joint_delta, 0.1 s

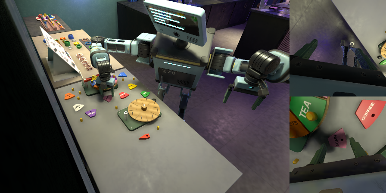R joints 125 84 -93 126 -90 89 -145, 392 -396 43, 0 0 -100, -13 99 0, 66. L joints 152 59 -89 103 -68 111 -131, 457 329 265, 0 0 -100, 0 -100 0, 110. Torso joints 322. Base. Camera 1098 77 740, -73 -22 -65, -32 94 5

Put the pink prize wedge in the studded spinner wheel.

R485499493497486483498500 B500500500
